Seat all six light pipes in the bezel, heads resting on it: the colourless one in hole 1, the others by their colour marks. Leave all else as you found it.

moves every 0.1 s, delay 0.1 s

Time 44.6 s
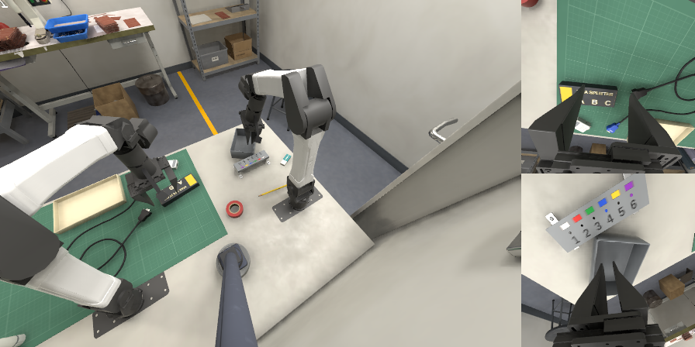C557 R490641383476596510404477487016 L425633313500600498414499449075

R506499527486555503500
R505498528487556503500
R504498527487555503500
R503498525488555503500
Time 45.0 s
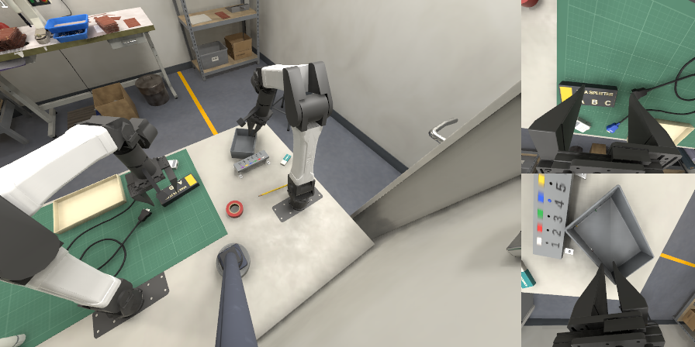C557 R492641394479597510424477560016 L425633313500600498414499449075

R503498526488555504500
R504499525488553504500
R503504521490544503500
R501509514493532502500
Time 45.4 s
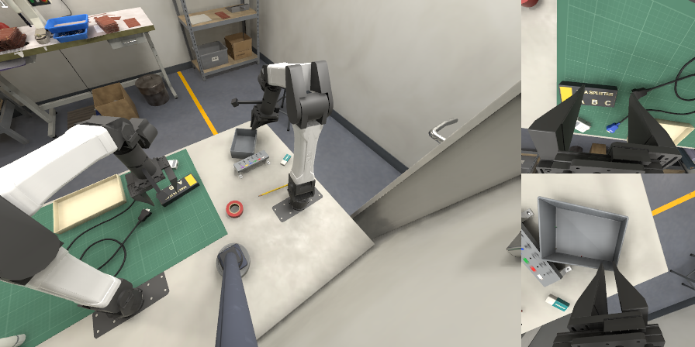C557 R493640403481598509484488598016 L425633313500600498414499449075

R500511509495520501500
R500511503
hold
R501507499
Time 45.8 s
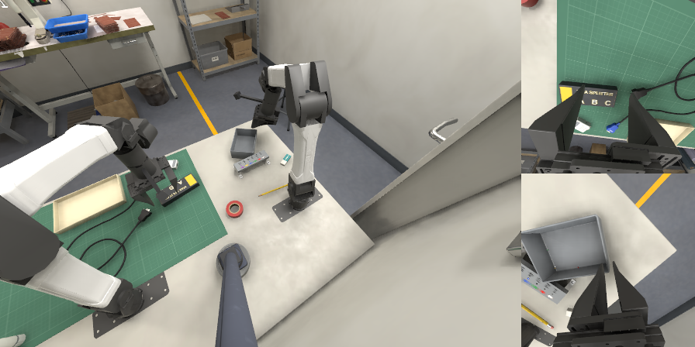C557 R492642406481598509507492599016 L425633313500600498414499449075

hold
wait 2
R499506498
R497508496500500499500
R497514496
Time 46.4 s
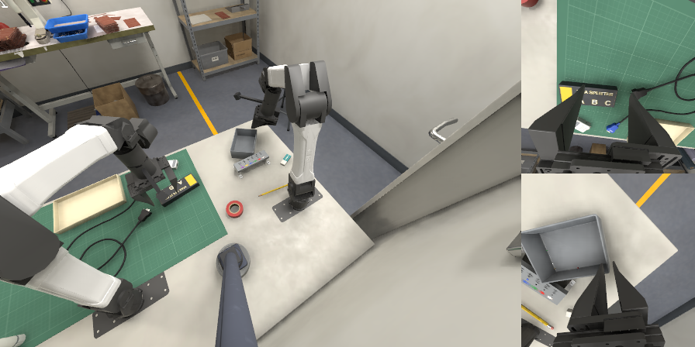C557 R492642406481598509507492599016 L425633313500600498414499449075

R497517496
R498514498
R500511499
hold
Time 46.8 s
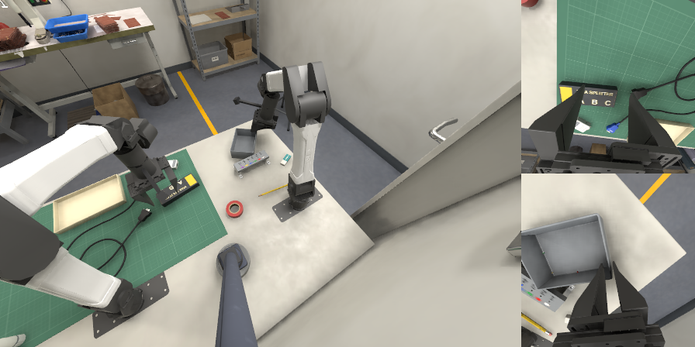C557 R491647405481598510507491599016 L425633313500600498414499449075

R500507498498500499500
hold
R501505499
R501504499499500499497
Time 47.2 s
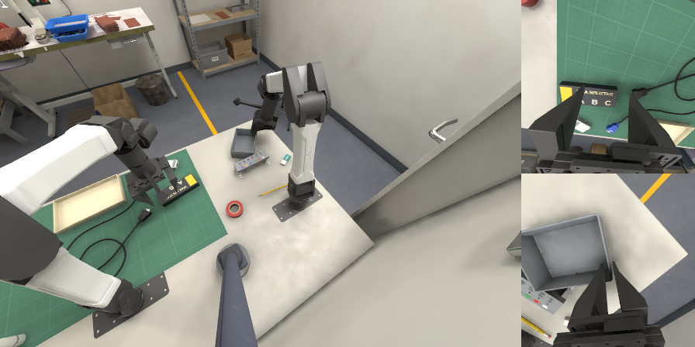C557 R491648405481598510507492599016 L425633313500600498414499449075

hold
R501505499498501499497
hold
R500504499499500499497
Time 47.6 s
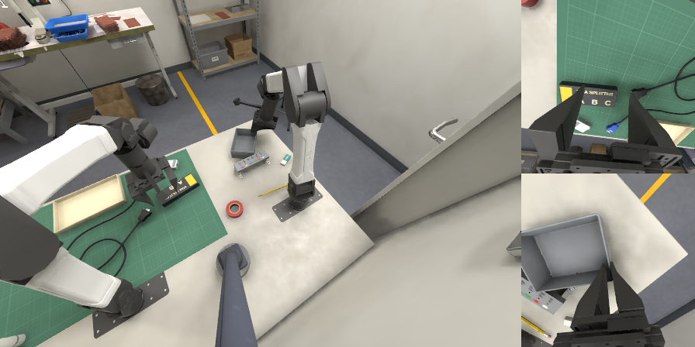C557 R491648405481598510507492599011 L425633313500600498414499449075

hold
R501505498498500499497
hold
hold
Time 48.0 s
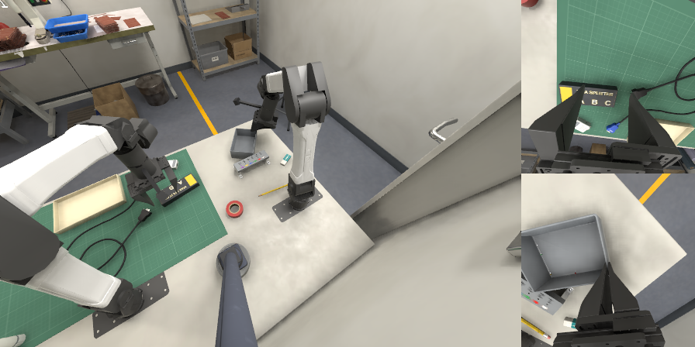C557 R491647405481598510507491599002 L425633313500600498414499449075

hold
R498500501493500495500
R495496504488501490507
R493495506485501487500
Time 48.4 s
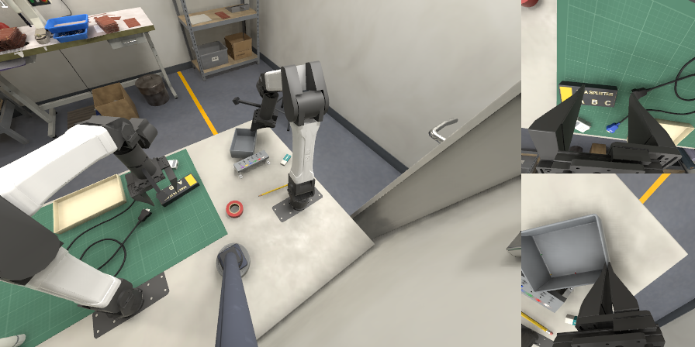C557 R490647406486599503507498600002 L425633313500600498414499449075

R495496504486500488500
R501499500496500497500
R505502496507500506500
R505507490512499510500
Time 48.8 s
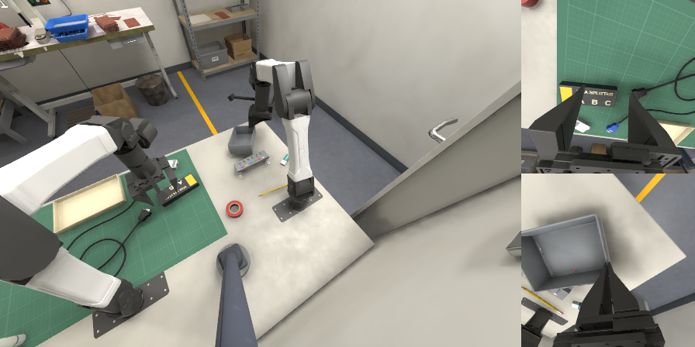C557 R490646408491600498508502600003 L425633313500600498414499449075

R505510490511499510500
R504509491506499506500
hold
hold
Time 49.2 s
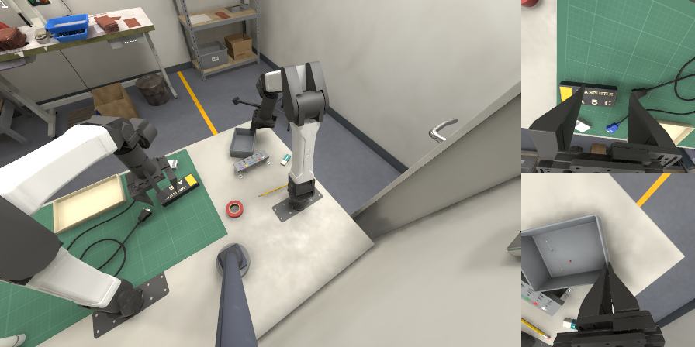C557 R490647406481598510507491599003 L425633313500600498414499449075

hold
hold
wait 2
R503505494498500499513
hold
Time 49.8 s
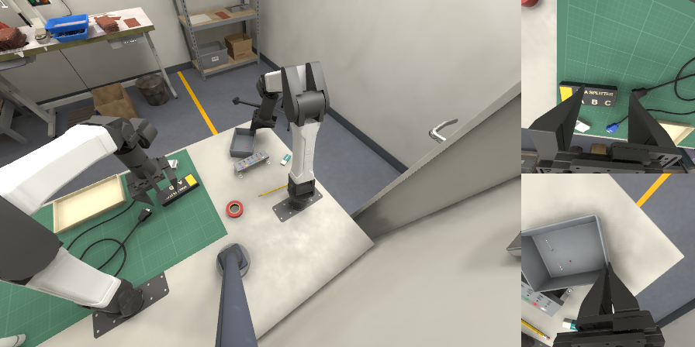C557 R491647406481598511508491599004 L425633313500600498414499449075

R502505493
hold
hold
hold
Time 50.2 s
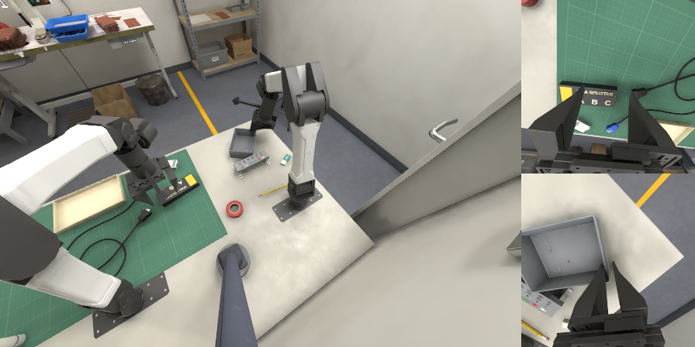C557 R490647406481597511507491599016 L425633313500600498414499449075

R502497497499500499500
R501490501501500500500
R500484502502499500500
R498479502503497500496
R498479500504489498500
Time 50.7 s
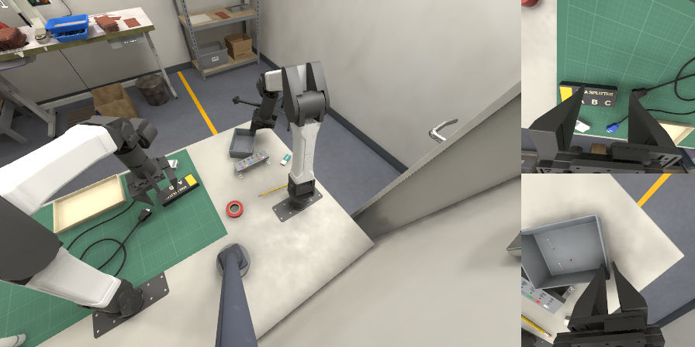C557 R490645406481598510506491599012 L425633313500600498414499449075

R498483495505480495500
R497490490507468493500
R496496486508459491500
R495498484508453489500
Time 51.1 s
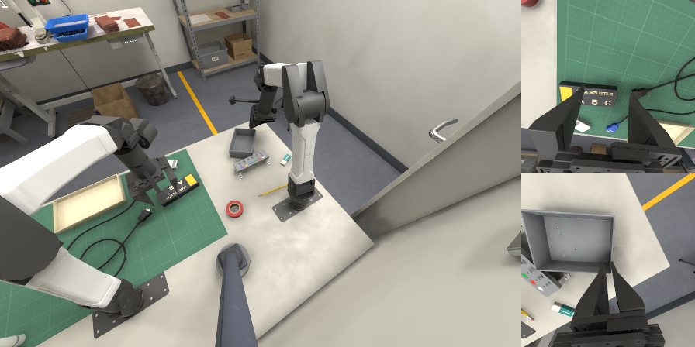C557 R489641402485598511468484593012 L425633313500600498414499449075

R494499484508451488500
R495501484507451488500
R496502483506452488500
R495502483505451488500
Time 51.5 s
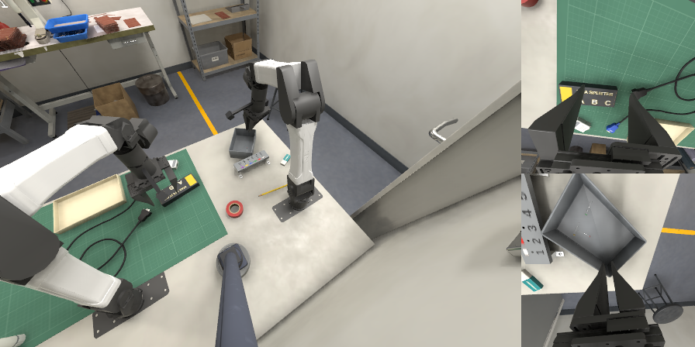C557 R487640396492599514416486552012 L425633313500600498414499449075

R494501483505452488500
R495501485505458489500
R497502486505466491500
R498503488503477494500
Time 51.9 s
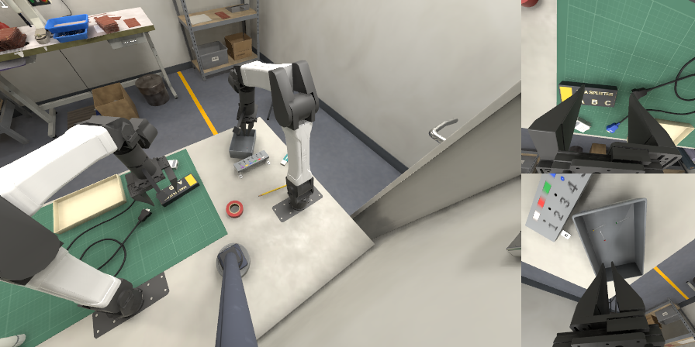C557 R485641389497598518400499492012 L425633313500600498414499449075

R499502490502488497500
R499500495
R500498498
hold
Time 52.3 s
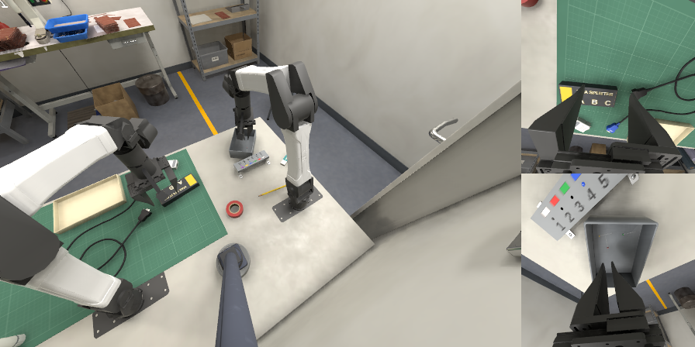C557 R485642387498598518401500486012 L425633313500600498414499449075

hold
hold
R501504501500499500500
R501511501499500500500
R500522500
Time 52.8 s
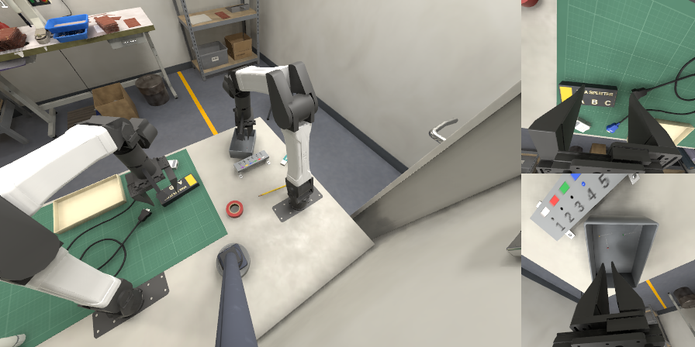C557 R485643387498598518401500486012 L425633313500600498414499449075

R501533500499501500500
R502536498
R501532497
R501522498
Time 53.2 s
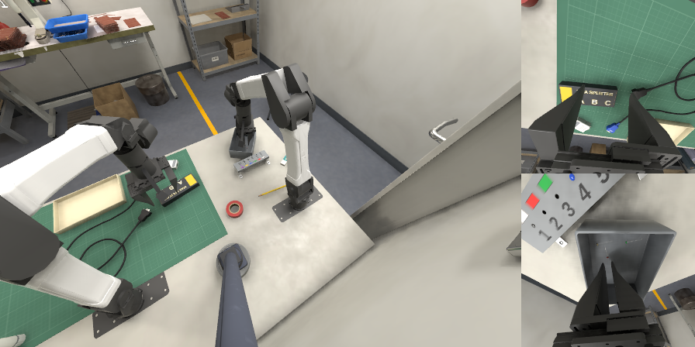C557 R485654387497598518401500487012 L425633313500600498414499449075

R501515499
hold
hold
R501507498499500499497
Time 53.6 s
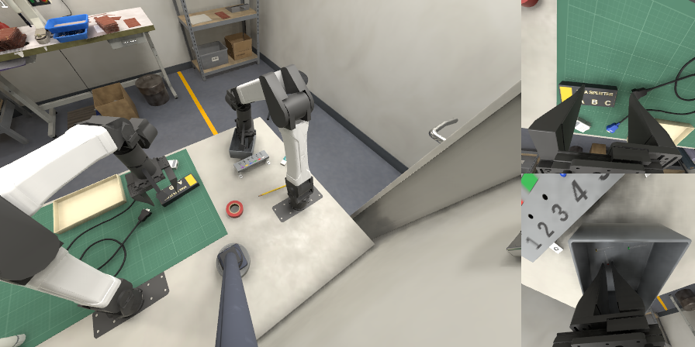C557 R485656388497598518401500487012 L425633313500600498414499449075

hold
hold
R501507499499501500497
hold
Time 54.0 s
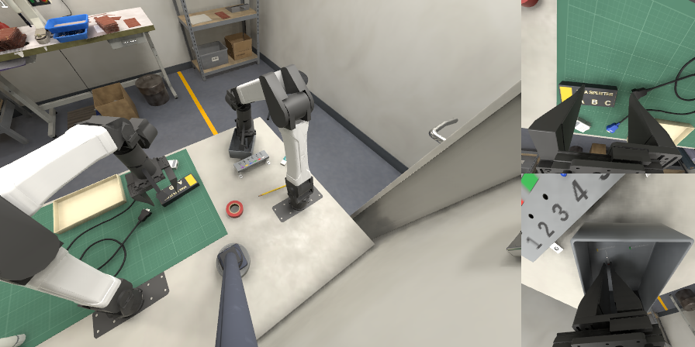C557 R485656388497598518401500487003 L425633313500600498414499449075

hold
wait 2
R500493500500500500500
R500478502501500501500
R501461503502501501500
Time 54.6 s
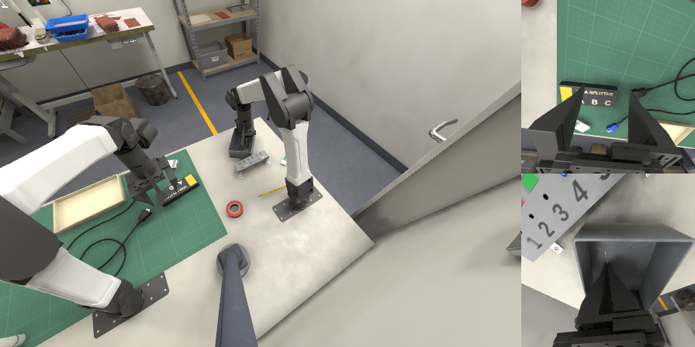C557 R485655387498598517401501487003 L425633313500600498414499449075

R502450503503504501500
R512455500505514498500
R525470495507526495500
R535485491510536493500
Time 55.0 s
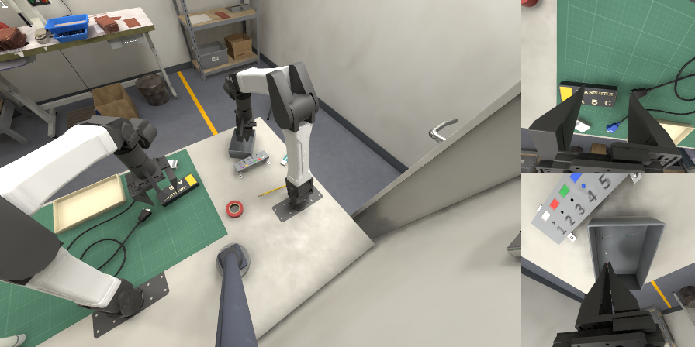C557 R488641387503598520400503499003 L425633313500600498414499449075

R541493488513542492500
R544497486517545492500
R542498486520543493500
R540500486522539494500
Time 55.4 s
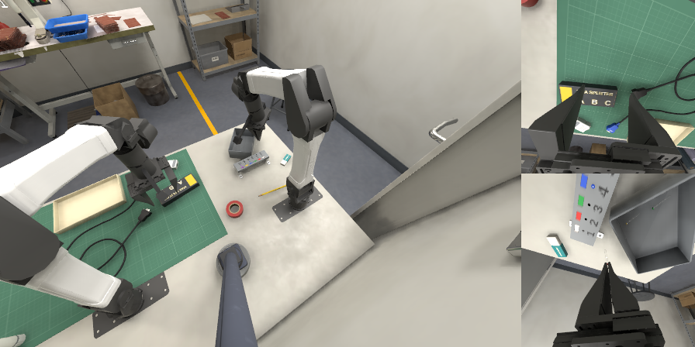C557 R504638382528591530416508554003 L425633313500600498414499449075

R535504488521533495500
R522516491515523497500
R509526496508512498500
R499527497
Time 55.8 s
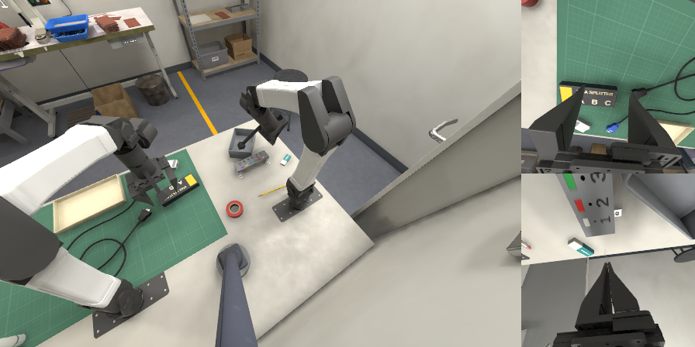C557 R515643378546581535445495583003 L425633313500600498414499449075

R495519495501501500500
R492508494500500503500
R491499495498499506500
R492494497494499511500
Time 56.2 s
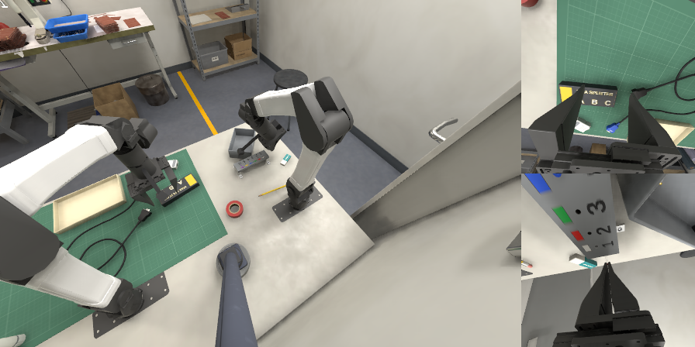C557 R513647376545582535446494584003 L425633313500600498414499449075

R492492498490499517500
R489492497487498523500
R487493495487497525500
R486497493488497522500
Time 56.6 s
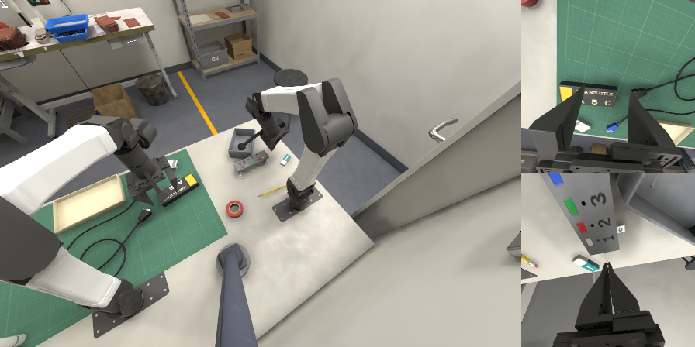C557 R513646376529592525446495584003 L425633313500600498414499449075

R488500492490498517500
R492500495494499510500
hold
hold
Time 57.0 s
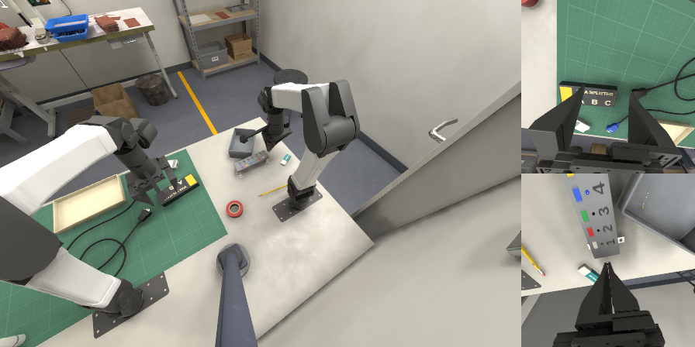C557 R511646374513598516446494584003 L425633313500600498414499449075

R496500499
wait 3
R500498501500500501500
R503494503
R505488503501500501500
R503482503502499501500
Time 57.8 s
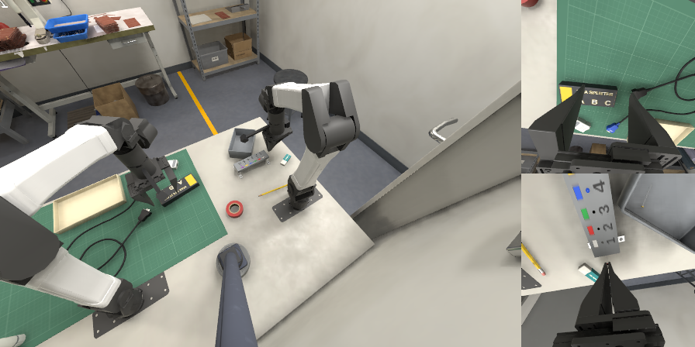C557 R512644375513598516446494584003 L425633313500600498414499449075

R498479501503495500500
R492480499504489498500
R484486494509478495500
R476493489513467493500
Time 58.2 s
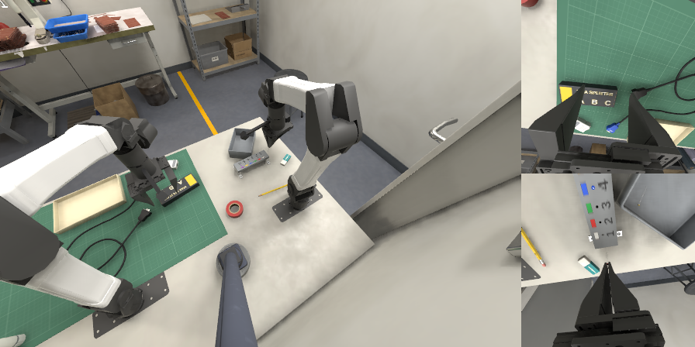C557 R509638374514596523434492575003 L425633312500600498414499449075

R473498486515462492500
R475501485515462491500
R481502487512469492500
R488503490508477494500
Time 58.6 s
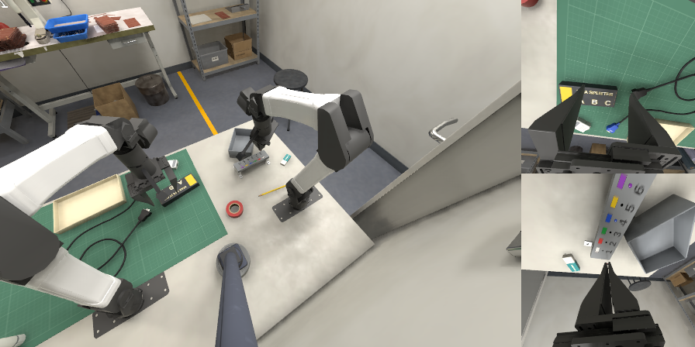C557 R499638368507589545406490534003 L425633313500600498414499449075

R494504494503486495500
R498505497500492496500
R499504499
hold
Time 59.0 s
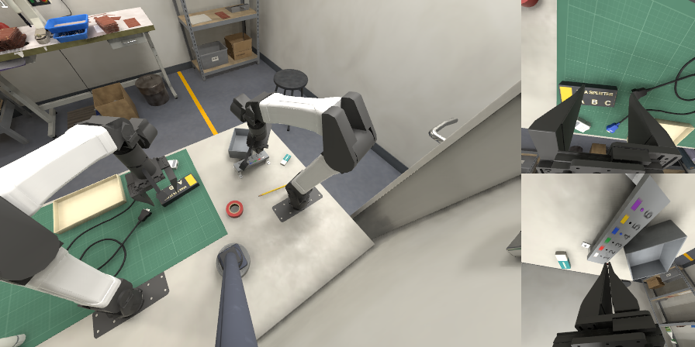C557 R497639367505588548403494521003 L425633312500600498414499449075

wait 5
R500502502500501500500
R500501503501504501500
R500501502501504501500
hold
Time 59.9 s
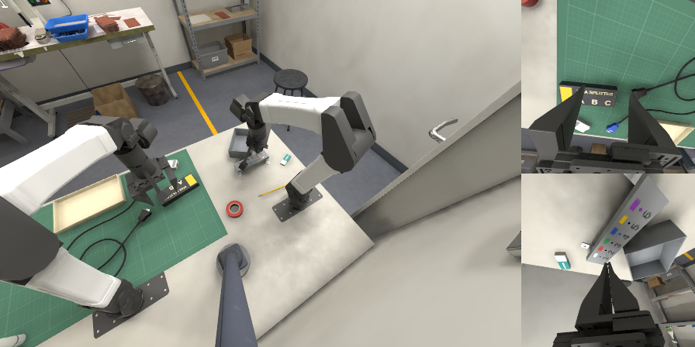C557 R497639367505588548403492525003 L425633313500600498414499449075

R500501501500502500500
hold
R500501501500501500500
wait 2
R501503500499499498500
